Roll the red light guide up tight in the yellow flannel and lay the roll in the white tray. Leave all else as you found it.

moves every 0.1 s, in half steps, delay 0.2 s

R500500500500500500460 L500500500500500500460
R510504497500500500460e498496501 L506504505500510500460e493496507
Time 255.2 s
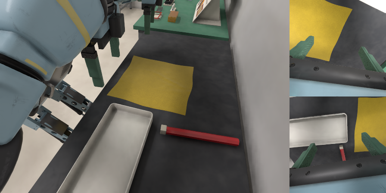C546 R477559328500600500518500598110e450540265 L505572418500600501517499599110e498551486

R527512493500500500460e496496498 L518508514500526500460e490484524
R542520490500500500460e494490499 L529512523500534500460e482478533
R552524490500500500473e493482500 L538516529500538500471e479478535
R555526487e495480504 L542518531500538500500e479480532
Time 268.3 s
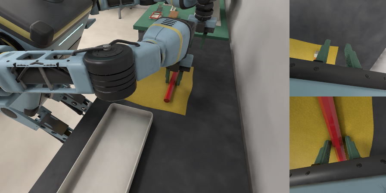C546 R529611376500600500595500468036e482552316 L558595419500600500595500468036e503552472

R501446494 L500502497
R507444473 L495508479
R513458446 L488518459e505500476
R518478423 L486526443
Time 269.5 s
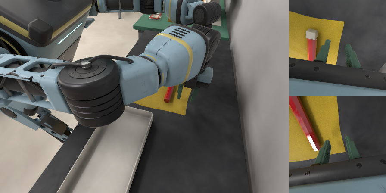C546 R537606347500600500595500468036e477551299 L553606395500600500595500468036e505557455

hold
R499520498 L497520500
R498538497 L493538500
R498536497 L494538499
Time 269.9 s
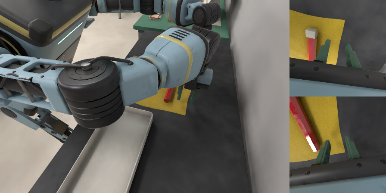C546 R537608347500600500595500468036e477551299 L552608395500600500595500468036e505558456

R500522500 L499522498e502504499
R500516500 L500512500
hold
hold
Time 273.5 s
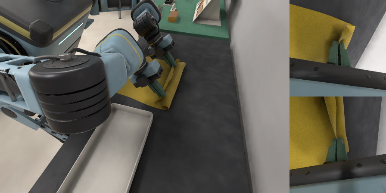C546 R517607353561576479572435476015e473543292 L533609401561576480573435476015e497563489

R497498502500500500500 L497498500
R482490506501500504500 L482490506502500503500
R464480511503500508522 L462480513503500508522
R448470518506500518500 L450468519506500518500
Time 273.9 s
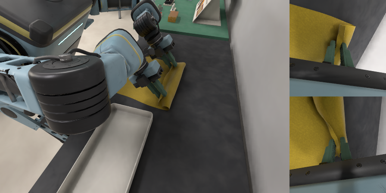C546 R516607353560577480573436475014e473543292 L532609401560577480573436476014e497563489

R441464521508500529500 L441464521510500527500e498460504
R435474522512500533500 L433474524512500533500e497460500
R429488524513500535500 L429490524513502535500
R427502526512500533500 L427504526513502535500
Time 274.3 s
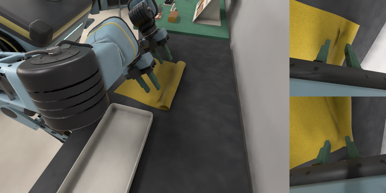C546 R505601357548586484582450473036e471539291 L521602405548586484582449473036e496556491

R427512526512500533500 L427512526513500535500
R427516526512500533500e504514502 L427516526512500533500
R432518525510500535500e506516501 L432518525512500533500
R441514521510500535500e504522499 L439516522513500535500
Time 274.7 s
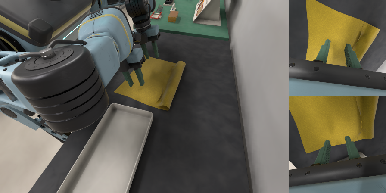C546 R489602362525597492592474469036e472541291 L505603410525597492592474469036e496555491

R455512516511500532500 L455514516512500533500
R476506508507500520500 L476508508507500520500
R492502503503500508500 L492502503
L498500501501500502500
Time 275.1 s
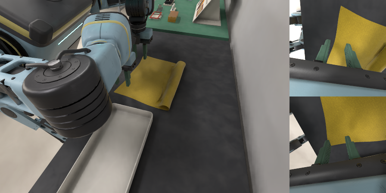C546 R477604366501600499595499469036e472546290 L493606414501600500595499468036e496557491

hold
hold
hold
hold
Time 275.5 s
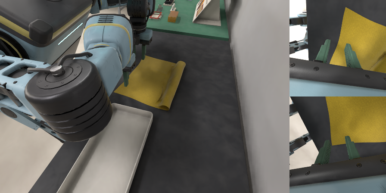C546 R477604366500600500595500469036e472546290 L493606414500600500595500468036e497557491

R500508517500508500500 L515508511500506500500
R501518532500514500500 L530518521500512500500
R502526526500510500500 L525526517500510500500
R501530509 L509530506
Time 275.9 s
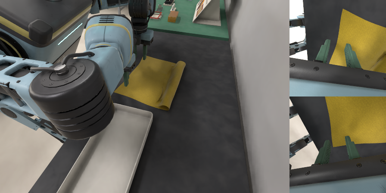C546 R477606370500600500593500464036e474547293 L496608416500600500593500464036e495558493

R499528498 L500528497
R499522498 L499520498e500504503
L498512501
R500508500
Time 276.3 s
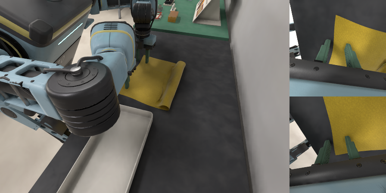C546 R477612371500600500593500462036e475550294 L497613417500600500593500462036e495560494

hold
R500508500501500502464 L498508501501500502464
hold
hold
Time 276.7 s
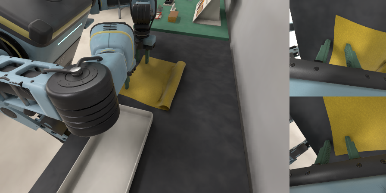C546 R477612371501600500593499462029e475550294 L497613417501600500593499463030e495560494

L498508501
hold
hold
R497506500 L501506502
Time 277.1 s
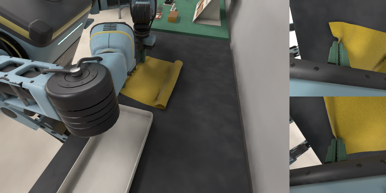C546 R477612371501600501593500462002e475550294 L497613417501600500593499462002e495560494

R497492500 L501492502
R498480501 L501480502
R500482500 L500482500
L498492501
hold
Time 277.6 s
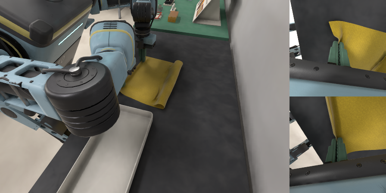C546 R477609371500600501593500462002e475549294 L497610417500600500593500462002e495559494

R500500500
R502496499 L502496499
R508478497499500498500 L509478496499500498500
R519454492498500497500 L517456493498500497500
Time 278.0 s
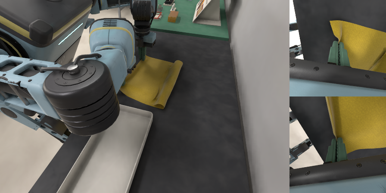C546 R477608371500600500593500462002e475548294 L497610417500600500593500463002e495559494

R531434488498500497500e488456494 L528436487498500497500
R540424483498500497500 L537424483
R549420479498500497500 L548422480499500496500
R557424476498500497500e492480496 L552428477e509460471
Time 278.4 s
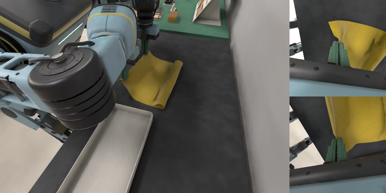C546 R483595369502600499593497462002e473540293 L503597415502600499593498463002e496553491

R563432474498500497500e489472495 L558434475498500497500e509462464
R568442471498500497500e489468498 L566440472498500497500e509468461
R575450468498500494500 L572450470499500496500
R580460467 L577462467498500494500
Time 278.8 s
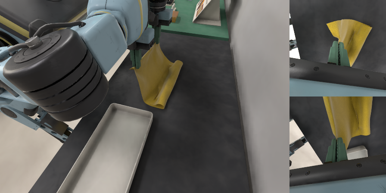C546 R497580363504600498593495462002e470534292 L516582410504600498593495463002e498545484

R586474465498500497500 L580476464
R587488464496500495500 L585490463499500496500
R587506464498500494500 L587504464498500494500
R587518464498500494500 L585516463e509502447
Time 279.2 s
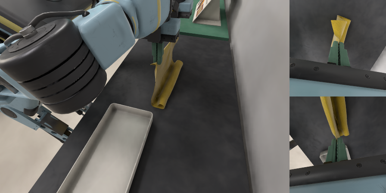C546 R515573356507600497592492463002e471534294 L534576402507600497592493463002e502542472

R586530465 L583530465498500494500e509508444
R581538466498500494500 L581538466498500494500e508516443
R578550468 L575550468498500494500e508518440
R575558470498500494500 L571556468
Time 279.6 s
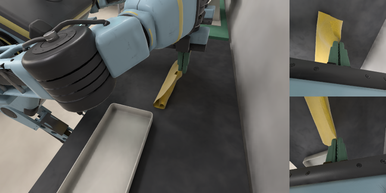C546 R533579348510599496592489463002e474538297 L552581395510599496592490463002e504544459

R564570473 L564568473498500494500
R555576477498500494500 L555574477
R541586485498500494500 L540586483498500494500
R527588490498500494500 L528586487
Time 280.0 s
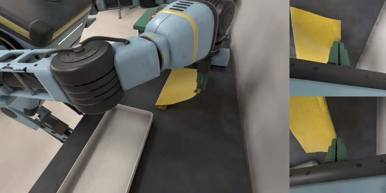C546 R548593342512599495592487463002e478546302 L566595390512599495592487463002e505550446

R512574496 L514572495496498495500
R503550500499500496500 L502550499
R498526501 L498526501499500496500
R498508501499500498518 L500508500500500497518
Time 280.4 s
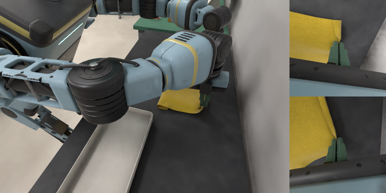C546 R551608341515599494591483463002e479554302 L569610388515599493592483463002e505559445

L500500500500500500500
hold
hold
R503500498 L503500498
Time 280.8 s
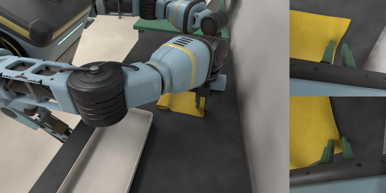C546 R551609341516598493591482463020e479554302 L569611388516598494591482463020e505559446

R520502490 L520502490
R537504486 L537504483
R531484488502500503500 L529484486502500503500
R511454495502500506520 L511456495502500506520
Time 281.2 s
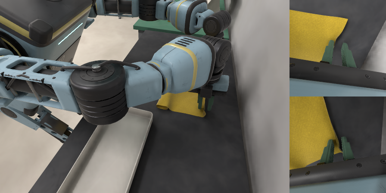C546 R555610339516598493591483463020e480555305 L573611386516598493591483463020e504559438

R486444508502500506500 L486446505502500506500
R467456519502500506500 L465456513504500505500
R456466524502500506500 L453464517504500505500e514478571
R443476534502500506500 L438476517502500506500
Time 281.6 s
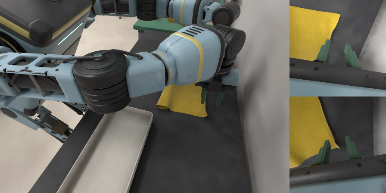C546 R553600340512599495592488462040e480551307 L571602387512599495592487463040e504554436

R430486540502500506500 L424486518503500508500
R427496546503500508500e488486474 L416496521503500508500
R428498547503500508500e492490481 L415500519503500508500
R428502547503500508500e495496486 L415502519503500508500
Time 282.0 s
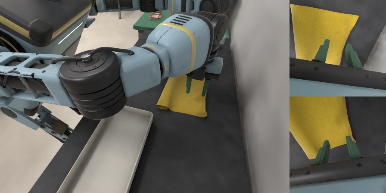C546 R539597349507600497592492462040e477547301 L556598390508600497592492463040e505553452

R431506545503500508500 L421506517504500509500
R447512536504500509500 L439514512504500509500e499504526
R465520523503500508500 L459520508501500509500e498506518
R484514512 L481514504
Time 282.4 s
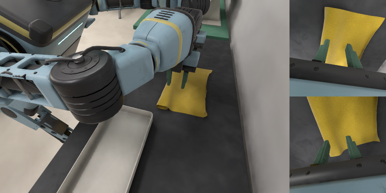C546 R525598358502600499593498462040e476547298 L540599394502600500593498463040e505554462

R495504504501500502500
L498502501501500502500
L500500500
hold
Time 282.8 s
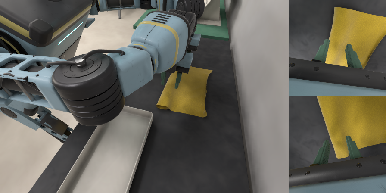C546 R523600359500600500593500462040e477548298 L537601394500600500593500463040e505554463

R498506501 L500506500
R495528504 L494528502
R491550504 L492550503
R492554503 L494554502
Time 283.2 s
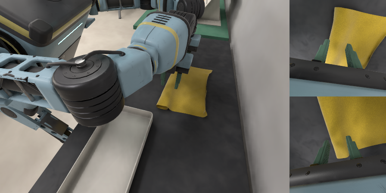C546 R522602359500600500593500462040e477549298 L537603394500600500593500463040e505556464

R497542500 L498542501
R500522500 L500522500
R500508500
L500502500
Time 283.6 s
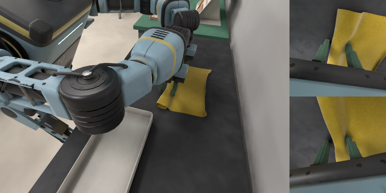C546 R522611360500600500593500462040e477554298 L536612395500600500593500463040e505560465

R500502500501500502460 L500502500500500500460
hold
R500502500500500500500
hold
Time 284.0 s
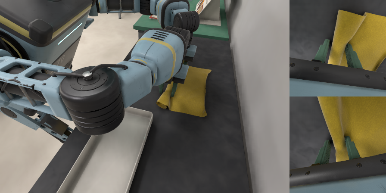C546 R522611360500600500593500462025e477554298 L536613395500600500593500463026e505561465

R496498501500500503500 L498496501501500502500
R486478505503498508500 L490476503503500508500
R475456510505498514500 L477454509504500512500
R458438518507498517500 L460436517505500514500e499466508
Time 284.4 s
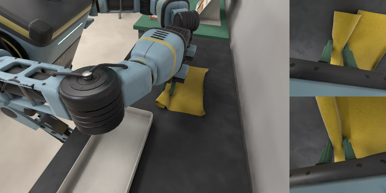C546 R521609360498600501592502462024e477553297 L535611395497600501592503462024e505560464

R446430524507498517500 L446428524506498515500e496460518
R436432527506498515500 L436430527507500517500e494452519
R428438530506498515500 L431436530507500517500e492444526
R425446532507500517500 L425444532509500516500
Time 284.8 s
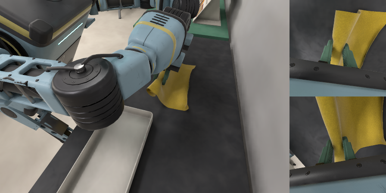C546 R510595365487599506592514462024e476548297 L524596399486599505592515463024e504551467

R423446533507498517500 L423446533506500515500e485450531
R422450532507498517500 L421450535506500515500e480442534
R420450533507498517500 L421450535507498517500e479446530
R420454533507498517500 L420452536507498517500e483466527
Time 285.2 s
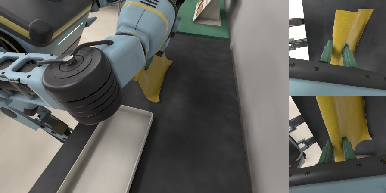C546 R493583371475596510589527463024e475544297 L507585406475596510589527463024e501540474

R420456533507498517500e499480508 L420456536507500517500e484476529
R419460534507500517500 L418460537509500516500
R417464535507500517500 L417464538509500516500
R413474536507498517500 L414472538506500515500
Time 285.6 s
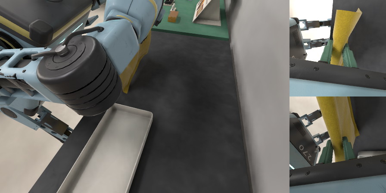C546 R475574379464592515585539465024e475540298 L489576413464592515585539465024e497534480

R411484537507498517500 L410484540507500517500e485492533
R411498537507498517500 L412500542507500517500e485496531
R417516533507500517500 L418518537507500517500
R437548526507500517500 L439546529509500516500
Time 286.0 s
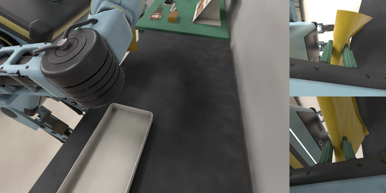C546 R456571386453586519580550467024e476540301 L470572421453586519580550467024e494533487

R463574514509498516500 L466572517508500514500
R491588501509498516500e505572486 L492590506506500515500e515552497
R516590491507498513500 L516592495505498511500
R540578481500498497500 L543578484499498496500
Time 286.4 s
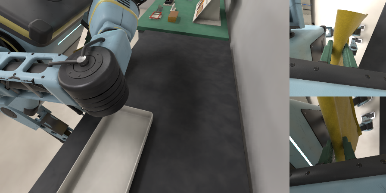C546 R447584390443579523573561469024e478552301 L461586424443579523573561470024e496542489

R562564473493498483500 L563562474493500480500
R573552467490498475500 L574552469491500474500
R577548467490498473500 L578546468490500473500e508504484
R581538466490498473500 L581536466488498474500e508498484
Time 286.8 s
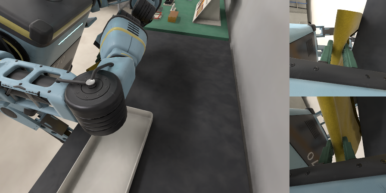C546 R459599385450584520578554467024e477557298 L473600420450584520578554468024e498549485

R585528463491498474500 L585526463488498474500e507498483
R586522462490498475500e495480494 L585520463488498474500e509498481
R586516462488496474500 L586514462488498474500
R587514464488496474500 L587512464488498474500
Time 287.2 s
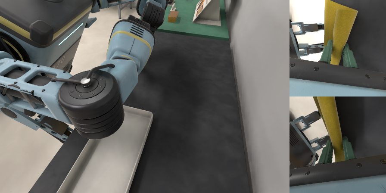C546 R477605378466593514586536464024e476554296 L491607413466593514586536464024e500549481

R587516464490498475500 L586512462491498474500
R586516462490498475500 L586514462490498475500
R583518465491496474500 L580516464488498474500
R563518474490496473500 L560514474488498474500
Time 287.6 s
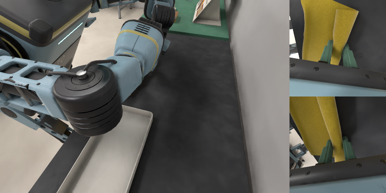C546 R495608370484599506591517462024e476552296 L510610405484598507591517462024e502550476

R540514483490498475500 L539510482490498475500
R519506492 L517504490492498486500
R506502498498496497518 L505502496496498495518
R503504500499496498500
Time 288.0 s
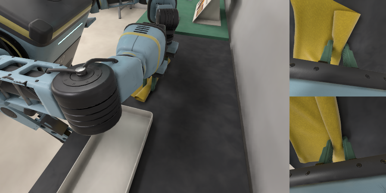C546 R505610367499600500592501461024e476550296 L519612401500600501592501462024e502551476

hold
hold
R500492497 L498492501
R500466497 L498466501
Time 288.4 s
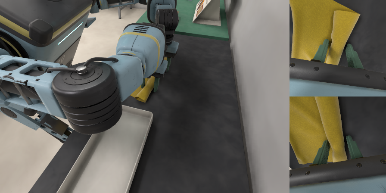C546 R505611367500600500593500462042e476551296 L519612401500600500593500462042e502551476

R496442501e494464499 L494442505e498488501
R475442506e492462499 L475442516e491470519
R448458510e491470494 L455460530e484466536
R431478510 L444478543
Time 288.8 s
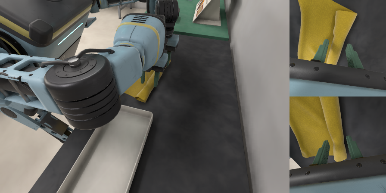C546 R502601367500600500593500463042e475545296 L517603403500600500593500462042e501547478

R424496511500500500494 L439496549500500500494
R424506511 L439506549
R427512508 L444514545
R449524505501502502504 L462524533501500502500
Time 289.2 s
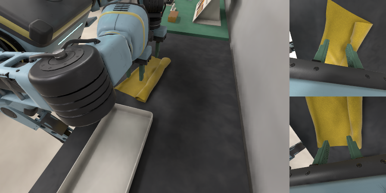C546 R486599369501600500593499463042e473542294 L504600412501600500593499462036e496545489

R474532502 L480530517
R491522501500500503500 L492522506
R498506501
L500500500
